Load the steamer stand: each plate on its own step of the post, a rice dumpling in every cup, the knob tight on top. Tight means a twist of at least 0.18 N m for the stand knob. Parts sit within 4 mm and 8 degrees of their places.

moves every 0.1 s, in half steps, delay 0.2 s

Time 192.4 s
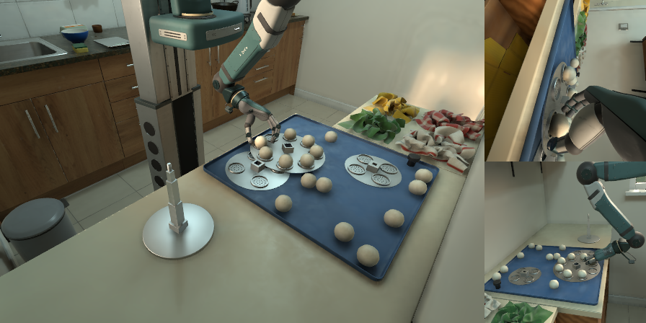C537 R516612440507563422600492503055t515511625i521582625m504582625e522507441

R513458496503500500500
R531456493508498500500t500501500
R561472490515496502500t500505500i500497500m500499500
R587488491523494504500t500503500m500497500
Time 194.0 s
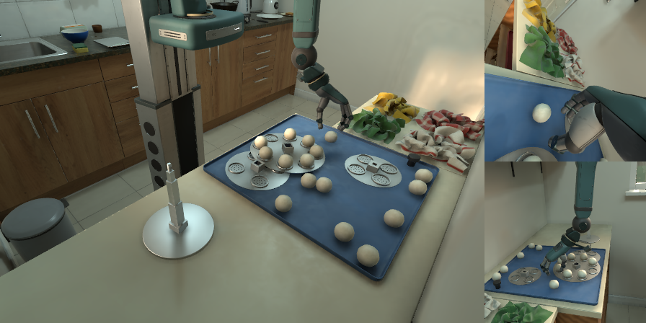C537 R575604451498597477600500491048t515515625i521578625m504579625e528466470

R509514513
hold
R500500503
hold
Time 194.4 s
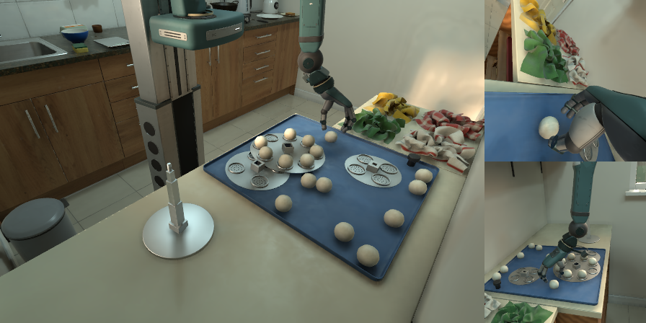C537 R577607454498598479600500491048t515515625i521578625m504579625e530469471

R500502500
R500514500
R500528500t500505500i500495500m500495500
R500534500
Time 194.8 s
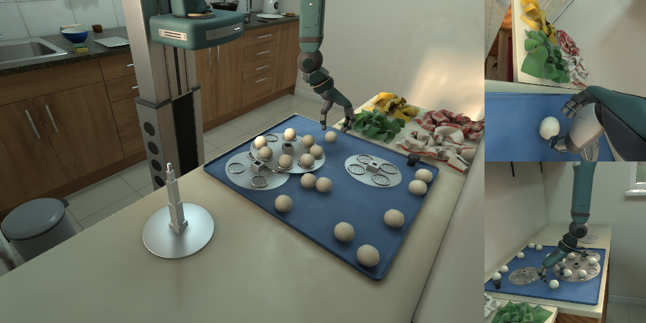C537 R577608455498598479600500491048t515515625i521578625m504579625e531470471

R500532500t500505500i500495500
R499520501t500504500i500495500m500495500
R500506500500500500500t500499500i500495500
Ri499500500m500496500
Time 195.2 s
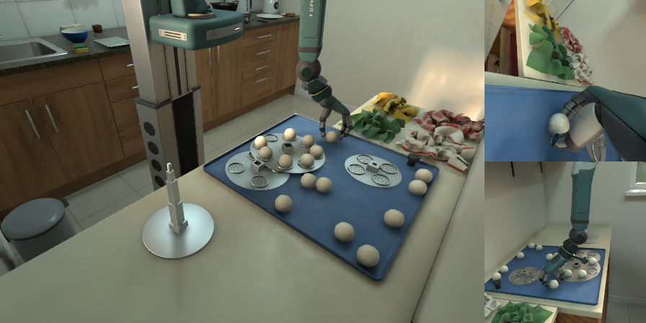C537 R577615455498598479600500491039t515520625i521573625m504574625e533476470

Ri500501500m500495500
hold
Rt500502500i500499500m501500500
R499496501t500506499i500496499
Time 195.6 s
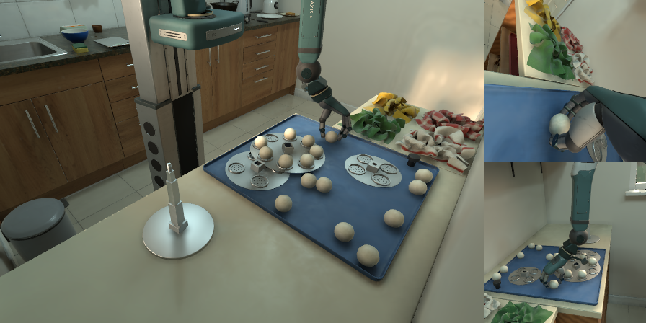C537 R577615455498598479600500491038t515518625i521573626m504569625e533476470

R499482501
R500466500m500498499
R496446496
R486434494500502500500
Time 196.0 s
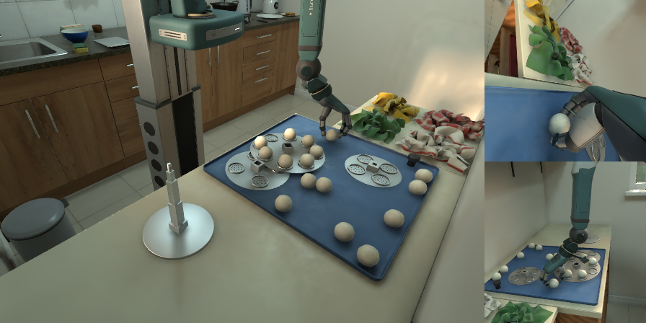C537 R577611455498598479600500491036t515520624i521571625m505570625e532472471

R465452486500506500500
R440480479501510501500
R416496477501514501500
R399500482500514500500
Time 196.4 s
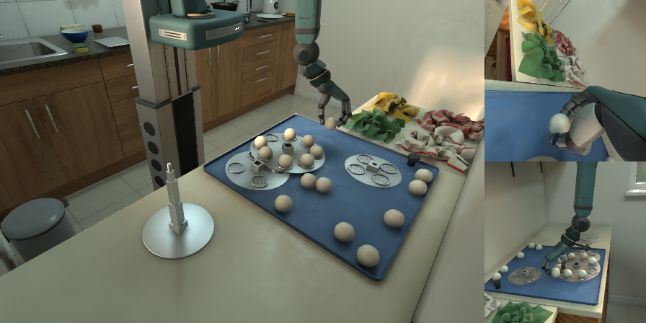C537 R570601452497598479599500486035t515520624i521571625m504570625e526462470

R393500490500514500500
R390500496500514500500
R390502501500514500500
R394504506500514500500
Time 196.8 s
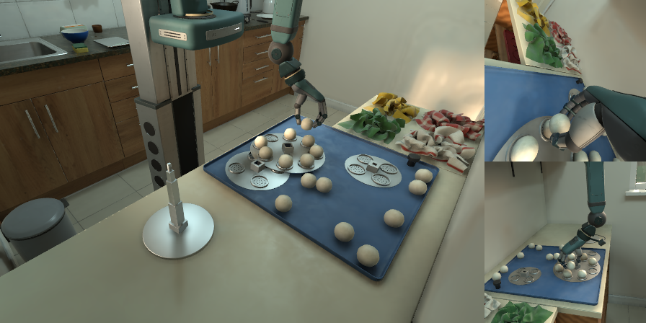C537 R547601450495598480597500476034t515521624i521571625m504569625e521461464

R409516508500512503500
R430530507500510503500
R462536503
R486534499
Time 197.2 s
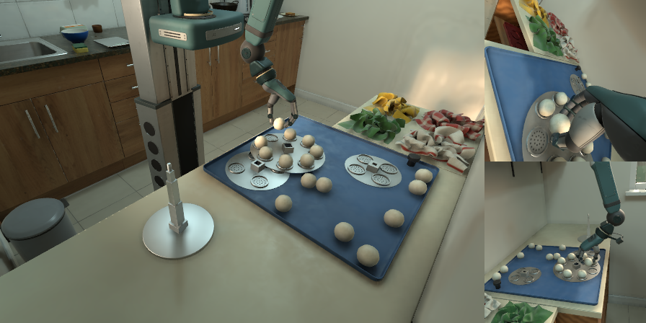C537 R527604453493598481594500467034t515521624i521570625m504569625e521467456

R496522498
hold
hold
hold
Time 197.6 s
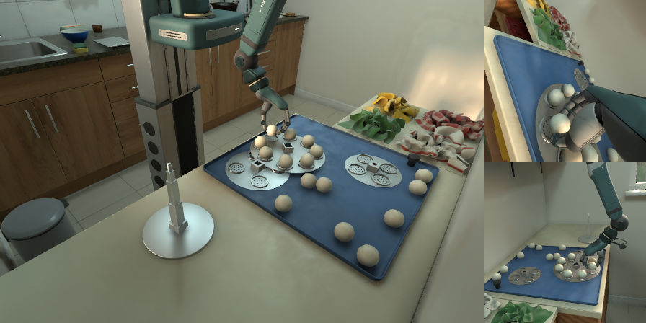C537 R525609452493598480594500466034t515521624i521570625m504569625e523473453

R500506500
R500512500
R497514500
R497512500t501502500
R500508500t500501500i500499500m500499500
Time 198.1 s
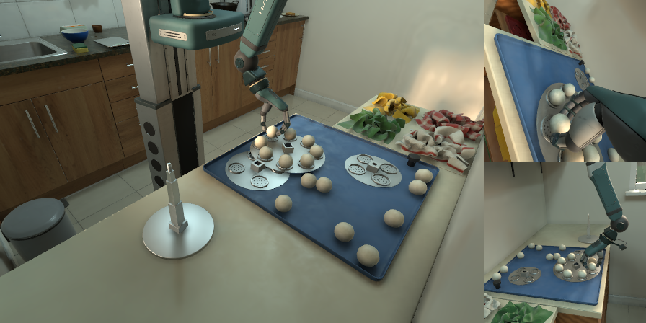C537 R525611452493598480594500466034t515521624i521570625m504569625e523475453

R500504500t500499500i500501500m500501500
R500502500t500497500i500504500m500504500
Rt500495500i500506500m500506500
Rt500494500i500506500m500508500
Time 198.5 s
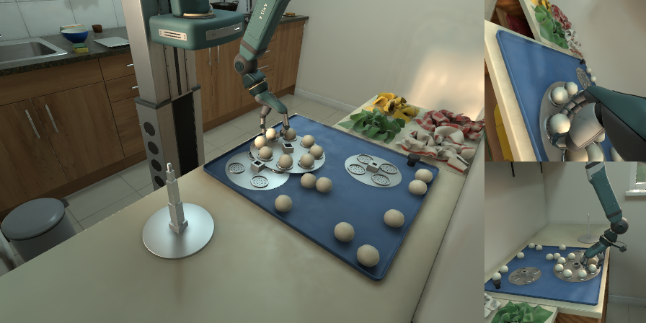C537 R525613453492598480594500466035t515520624i521571625m504570625e524477452

Rt500497500
Ri500503500
R500490500
R500474500
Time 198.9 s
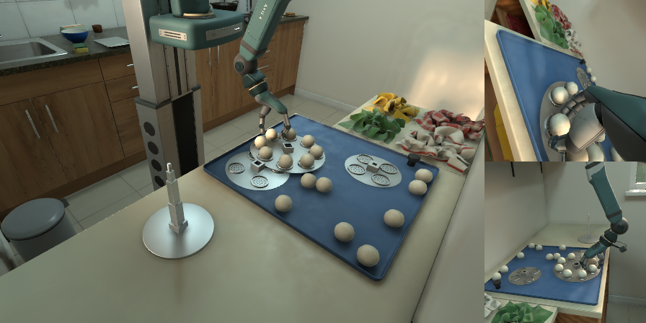C537 R525613452493598480594500466047t515515624i521577625m504578625e524477452

R505462493503506497500
R513458485509516495500t500502500i500499500
R521466478513522493500t500503500
R522482474516526494500t500505500i500498500m500499500
